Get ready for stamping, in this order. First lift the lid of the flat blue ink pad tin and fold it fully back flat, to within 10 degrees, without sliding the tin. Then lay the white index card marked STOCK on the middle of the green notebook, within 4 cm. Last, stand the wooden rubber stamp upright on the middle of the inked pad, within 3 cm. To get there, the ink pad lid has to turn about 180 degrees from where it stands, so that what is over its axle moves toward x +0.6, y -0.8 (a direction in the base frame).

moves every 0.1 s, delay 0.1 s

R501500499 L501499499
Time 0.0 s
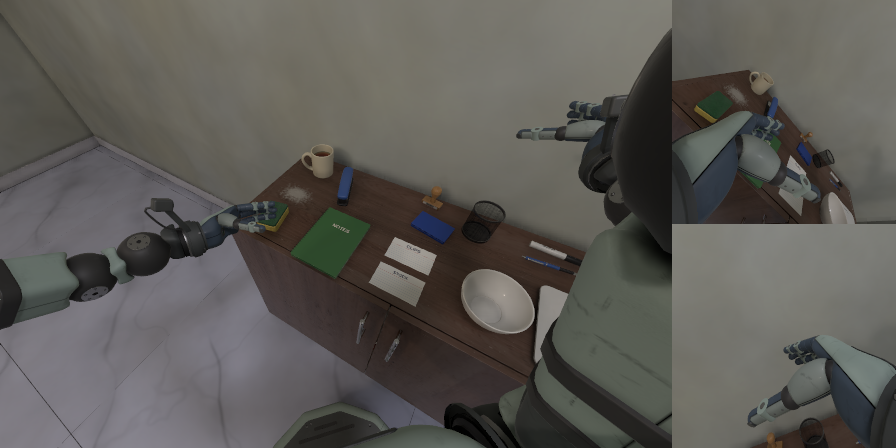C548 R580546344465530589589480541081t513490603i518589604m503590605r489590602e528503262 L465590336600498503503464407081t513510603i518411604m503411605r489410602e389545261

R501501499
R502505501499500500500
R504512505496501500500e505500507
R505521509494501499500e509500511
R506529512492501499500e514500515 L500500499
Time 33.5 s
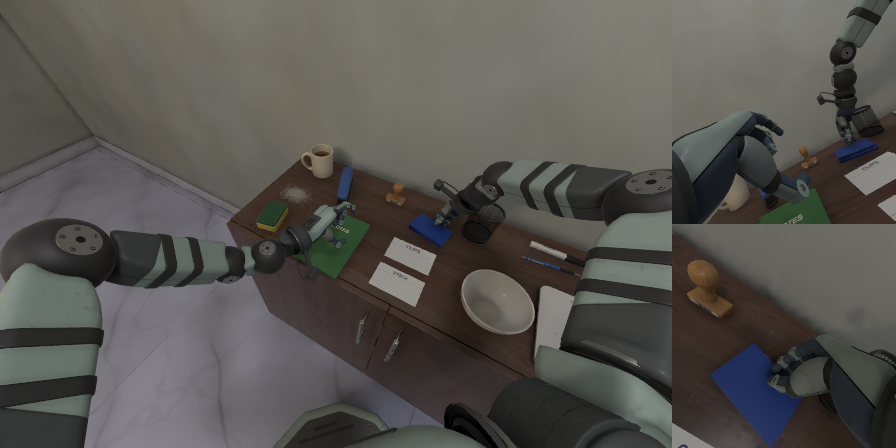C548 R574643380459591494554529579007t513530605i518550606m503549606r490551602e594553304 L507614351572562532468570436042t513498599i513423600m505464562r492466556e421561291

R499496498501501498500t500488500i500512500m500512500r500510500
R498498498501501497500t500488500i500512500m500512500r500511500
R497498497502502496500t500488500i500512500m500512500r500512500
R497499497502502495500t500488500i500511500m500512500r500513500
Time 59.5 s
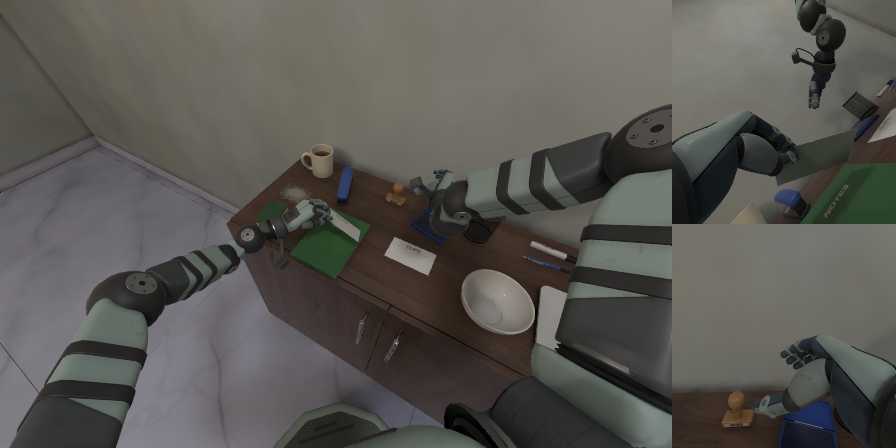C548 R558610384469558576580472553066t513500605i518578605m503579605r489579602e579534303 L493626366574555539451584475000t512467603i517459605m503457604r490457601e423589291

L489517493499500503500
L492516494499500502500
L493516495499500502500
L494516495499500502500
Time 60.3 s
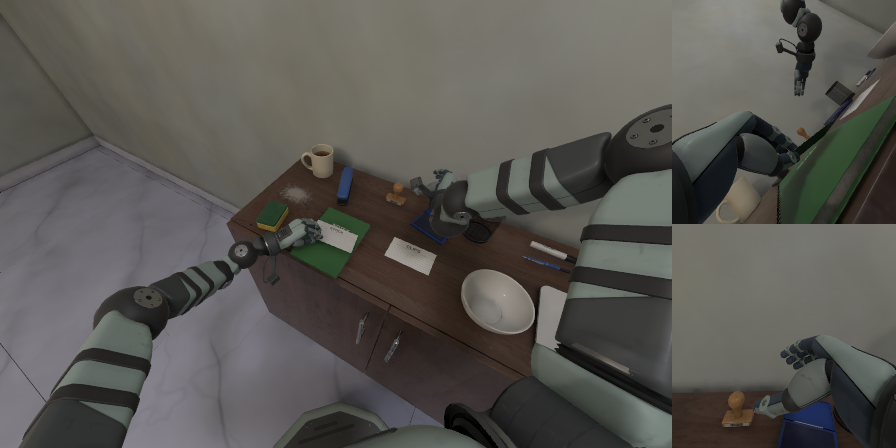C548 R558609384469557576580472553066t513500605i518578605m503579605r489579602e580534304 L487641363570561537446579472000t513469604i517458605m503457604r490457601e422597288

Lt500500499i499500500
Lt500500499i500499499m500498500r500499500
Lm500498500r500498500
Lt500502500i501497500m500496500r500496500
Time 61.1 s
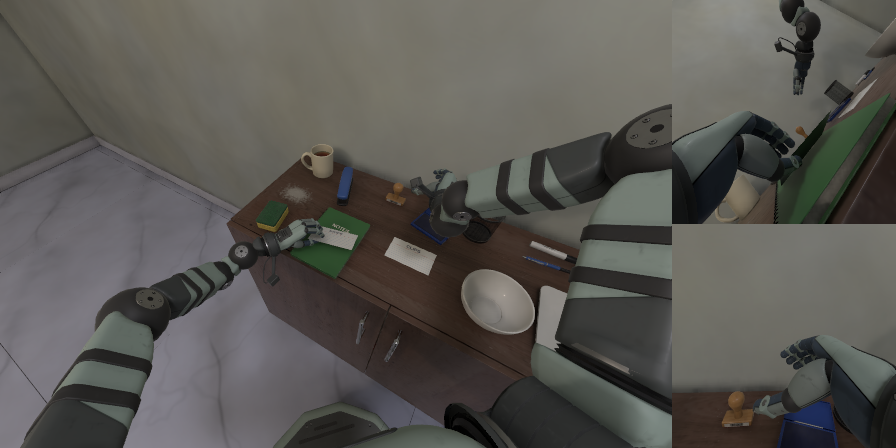C548 R558610384469558576580472553066t513500605i518578605m503579605r489579602e580534304 L487641363570561537446579472014t512475604i517448605m503448604r490448602e422597288

Lr499498500
hold
hold
hold
L492498494
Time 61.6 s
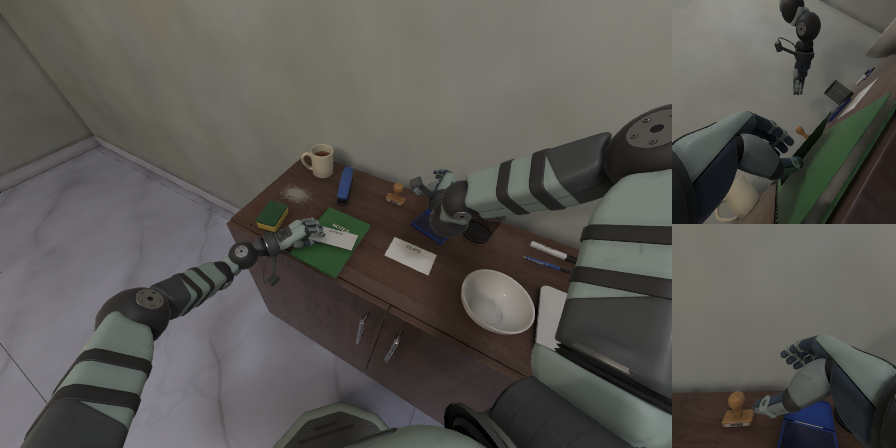C548 R558610384469557576580472553066t513500605i518578605m503579605r489579602e580534304 L487641363570561537446579472016t512476605i517446605m503447605r489446602e422597288

R499500499 L484498490t500501499i500499500m500498500r500498500
R498504502 L479495487t500505499i500495500m500494500r500495500
R496508505 L479489485t500507500i500493501m500493501r500493500e477485494
R496513509 L479477484i500494500m500494500
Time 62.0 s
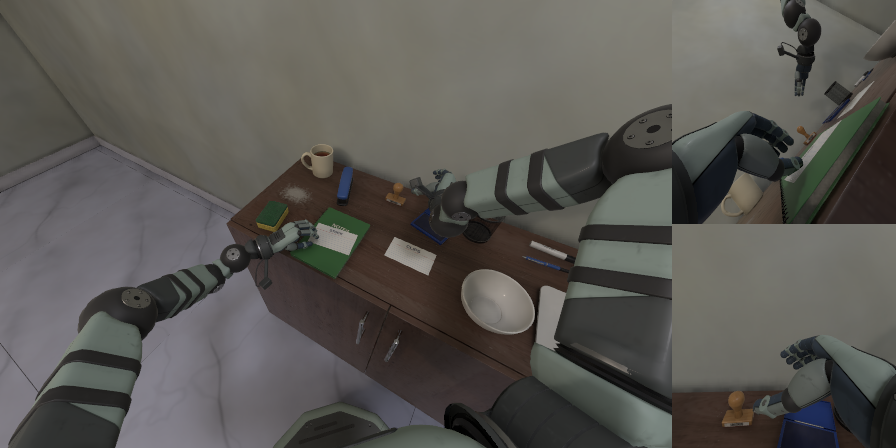C548 R558610384469557576580472553066t513500605i518578605m503579605r489579602e579535304 L481640360570561537446579472019t512476604i517445605m503445605r489444602e417594287

R495517511 L482466482i500497500
R494520512 L484461481
R494521513 L484461482
R495519512 L486467484
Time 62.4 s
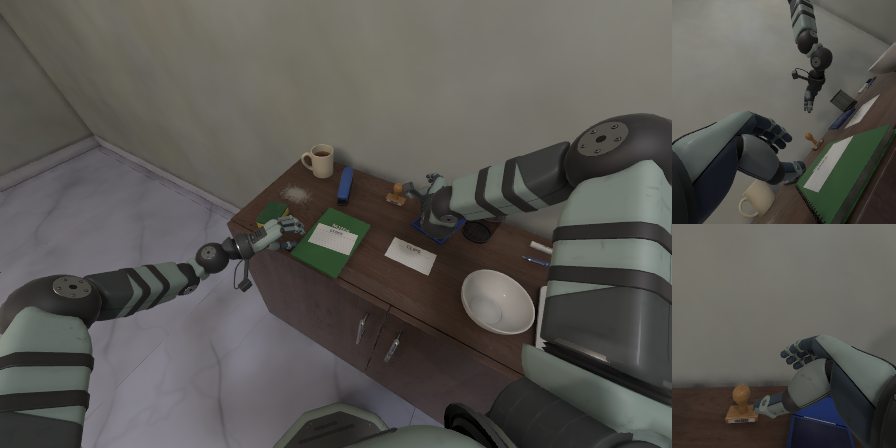C548 R556618389469558576580472553066t513500605i518578605m503579605r489579602e575541310 L474628353570561537446579471030t512482605i518440605m503439605r489439602e406579284

R496517511 L490475487
R496514509 L495485492
R496511507
hold
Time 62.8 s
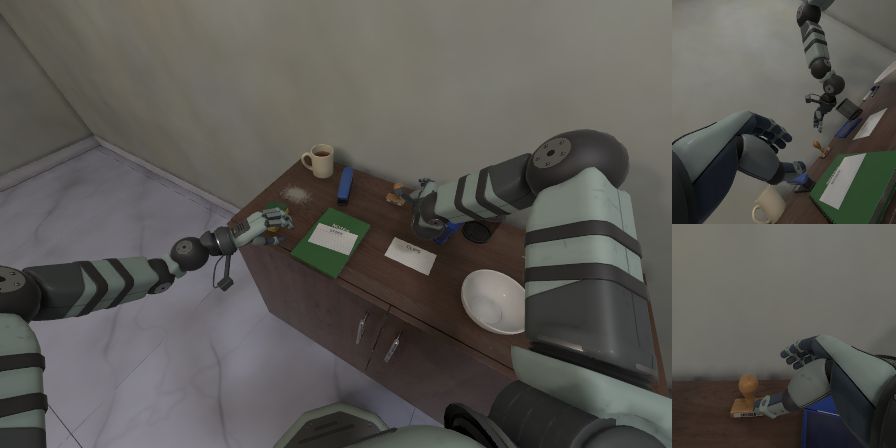C548 R554626395469557576580472554066t513500605i518578605m503579605r489579602e571548315 L469617348570561537446579471030t512482605i518440605m503439605r489439602e400568280

hold
hold
hold
hold
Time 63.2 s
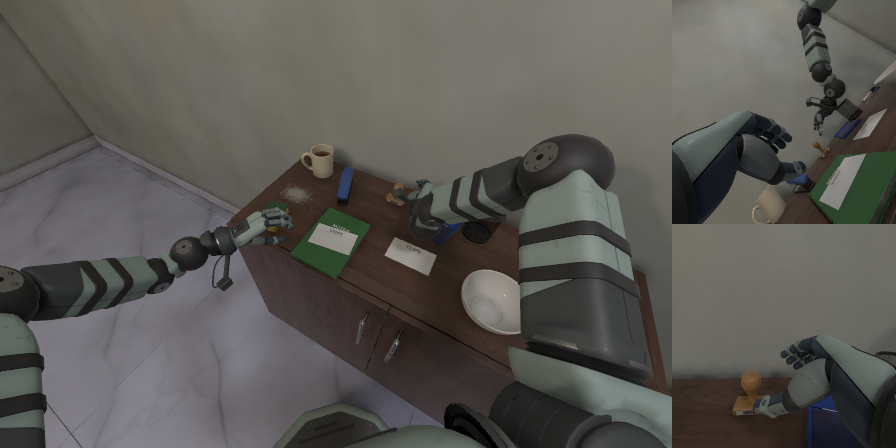C548 R553627395469557576580472554066t513500605i518578605m503579605r489579602e570549315 L469617348570561537446579471030t512482605i518440605m503439605r489439602e400568280

hold
R501500500 L500499500
hold
R501499499
hold
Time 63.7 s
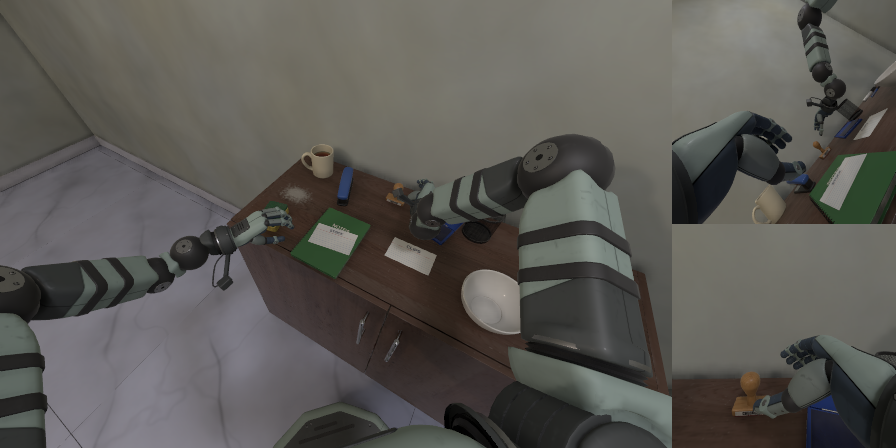C548 R554628396469557576580472554066t513500605i518578605m503579605r489579602e570549315 L469617348570561537446579472030t512482605i518440605m503439605r489439602e400568280

hold
hold
R496506507t500502500i500497500m500497500r500496500
R492512515t500504500i500496500m500495500r500495500
R491515518i500496500r500495500
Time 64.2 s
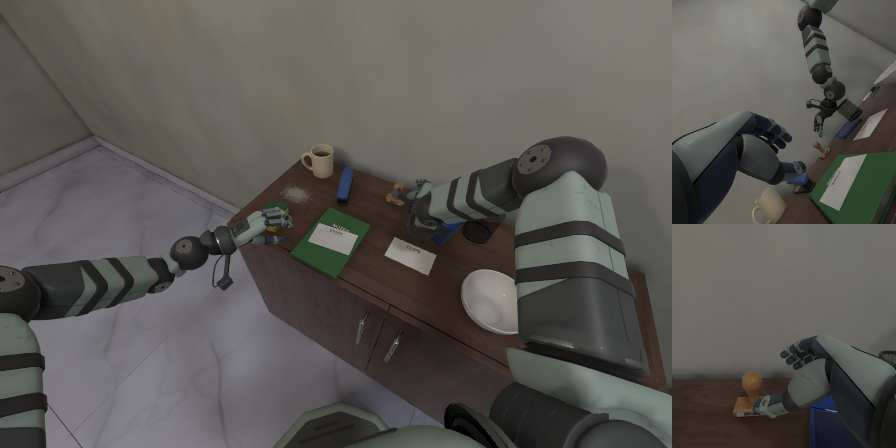C548 R553629398469557576580472554064t513501605i518577605m503577605r489578602e569550316 L469617348570561537446579472030t512482605i518440605m503439605r489439602e400568280

R492513517t500503500i500495500m500495500r500496500
R493511515t500503500m500497500r500497500
R494509513t500501500i500499500m500499500
R496505507t500506500i500497500m500498500
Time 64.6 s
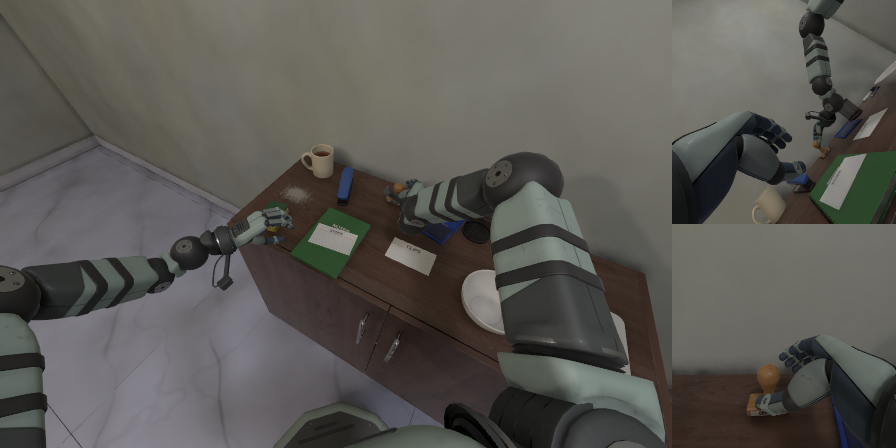C548 R549635405469557576580472554055t513505605i518572605m503572605r490573602e563558319 L469617348570561537446579471030t512482605i518440605m503439605r489439602e400568280

Rt500501500i500499500m500499500
Rt500501500
Rt500506500i500496500m500497500r500494500
Rt500502500i500497500r500497500
Rt500503500i500495500m500495500r500495500
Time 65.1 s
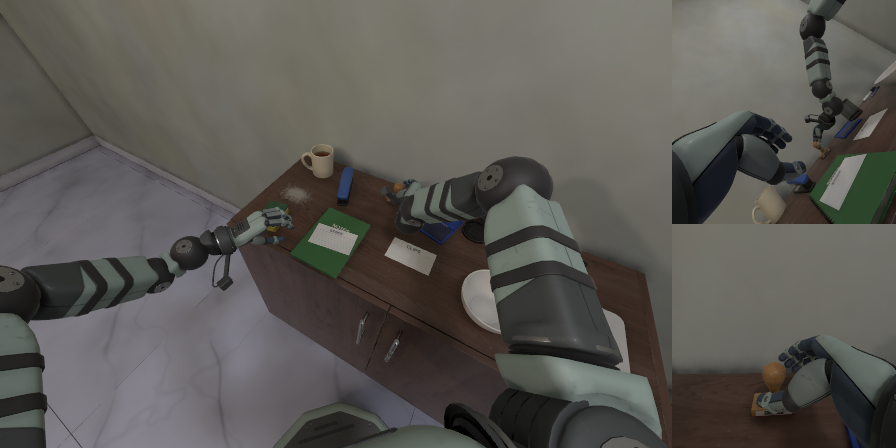C548 R549636407469557576580472554050t513508605i518570605m503571605r490571602e562560320 L469617348570561537446579472030t512482605i518440605m503439605r489439602e400568280

Rt500503500i500495500m500495500r500495500
Ri500495500m500495500
Rt500504500i500495500m500495500r500495500
Rt500504500i500495500m500495500r500495500
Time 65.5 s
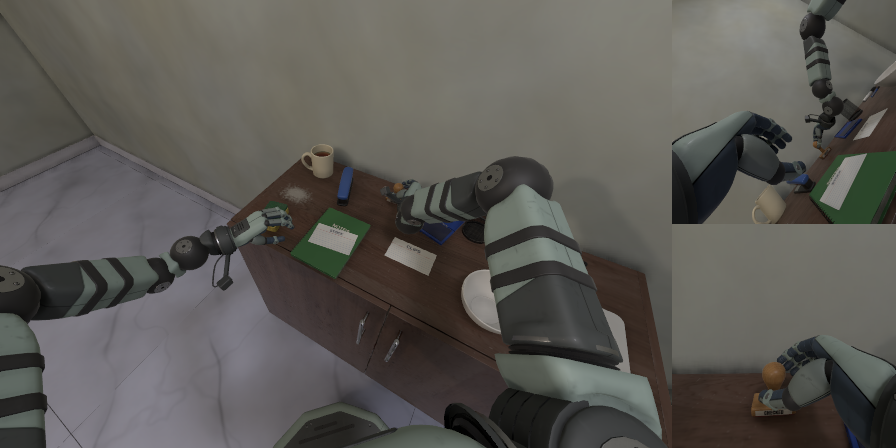C548 R549636407469557576580472554040t513512605i518564605m503565605r490565602e562560320 L469617348570561537446579471030t512482605i518440605m503439605r489439602e400568280

Rt500504500i500494500m500495500r500495500
Rt500505500i500494500m500495500r500495500
Rt500505500i500494500m500495500r500495500
Rt500505500i500494500m500495500r500495500
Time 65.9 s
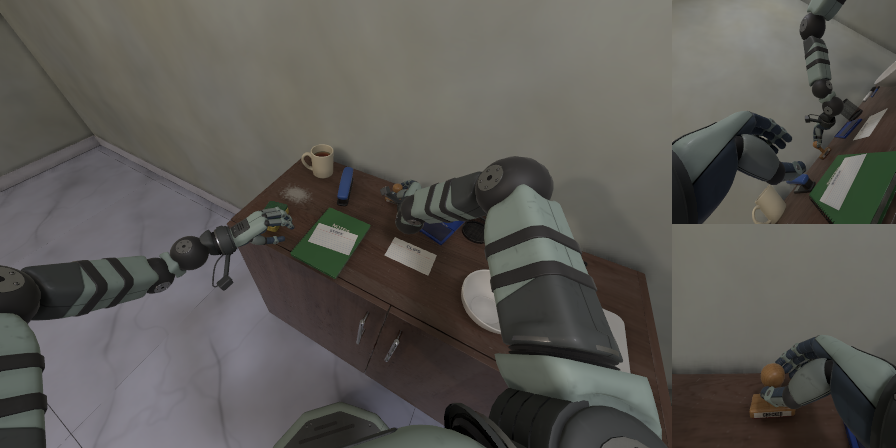C548 R549636407469557576580472554030t513516605i518558606m503559605r490559602e562560320 L469617348570561537446579471030t512482605i518440605m503439605r489439602e400568280

Rt500501500i500499500m500495500r500495500
Rm500494499r500495500
Rm500494500r500495500
Rt500504499i500496499m500499500r500495500
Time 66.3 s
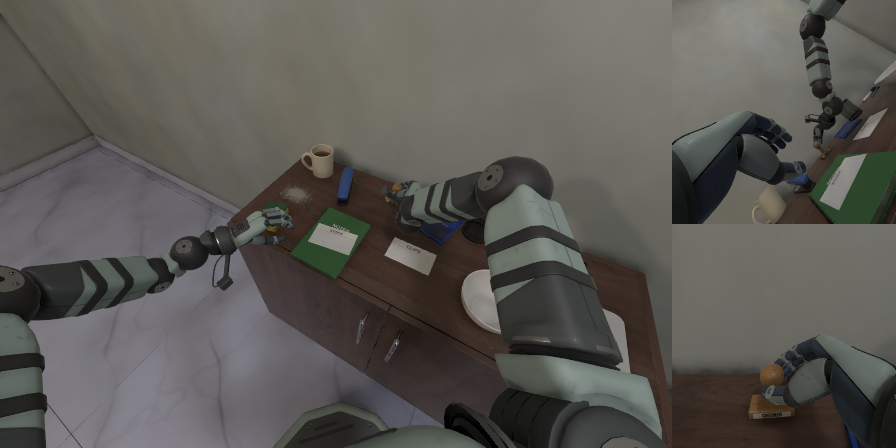C548 R549636407469557576580472554026t513517605i518557606m503553605r490553602e562560320 L469617348570561537446579472030t512482605i518440605m503439605r489439602e400568280

Rt500510498i500494498
Rt500515497i500491498m500499499
Rt501517496i499490497m500497498
Rt501513497i499491498
